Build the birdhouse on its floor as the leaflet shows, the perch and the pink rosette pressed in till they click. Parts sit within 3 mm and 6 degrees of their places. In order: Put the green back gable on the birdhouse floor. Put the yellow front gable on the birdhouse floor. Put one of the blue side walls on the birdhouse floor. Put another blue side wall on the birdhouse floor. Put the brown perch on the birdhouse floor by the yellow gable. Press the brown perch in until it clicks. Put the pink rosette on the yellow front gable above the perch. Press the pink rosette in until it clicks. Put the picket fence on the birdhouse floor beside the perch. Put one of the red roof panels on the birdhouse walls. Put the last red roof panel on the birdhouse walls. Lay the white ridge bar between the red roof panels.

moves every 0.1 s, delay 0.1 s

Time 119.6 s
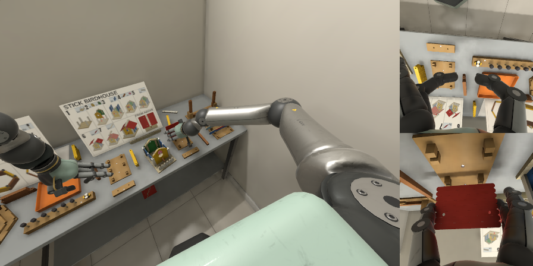C547 R468650392461572557417500444111t500432648i523574647m500562649r477574647e569572340 L390627302500600500417500444028t500524629i523397629m500478630r477399631e364530238

R492465490491511501500e479485507
R486463484485519502500
R481464479480526502500
R479468475477530501500e434474505
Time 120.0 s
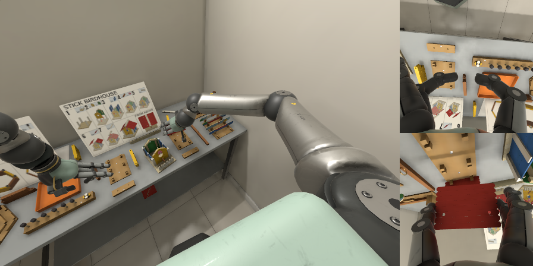C547 R464636388469578554410492458111t500432648i523574647m500562649r477574647e561567342 L390627302500600500417500444028t500524629i523397629m500478630r477399631e364530238

R477476472475533501500e432460501
R477484472474535501500e437455496
R477492472473535502500e442462490 Le501502503
R479497473473535502500e449473486 Le501502503
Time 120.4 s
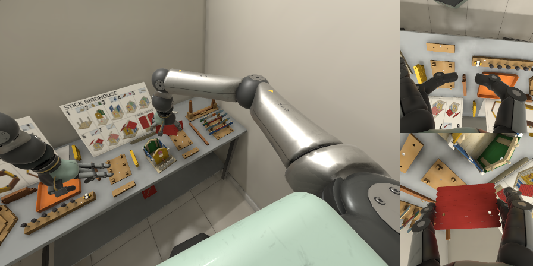C547 R455627377487594533402483508111t500432648i523574647m500562649r477574647e536553343 L390628302500600500417500444028t500524629i523397629m500478630r477399631e364530238

R479498474474535502500e454481484
R480499475476532502500e461488484
R485499481481524503500e474492488
R490499487487516502500e484498493
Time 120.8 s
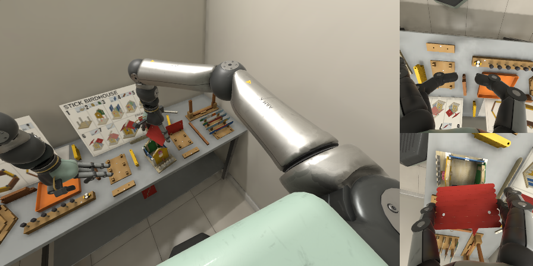C547 R446626365493600500420495559111t500432648i523574647m500562649r477574647e518543337 L390627302500600500417500444028t500524629i523397629m500478630r477399631e364530238

R497499493493508501500e489501495
hold
hold
R501499498
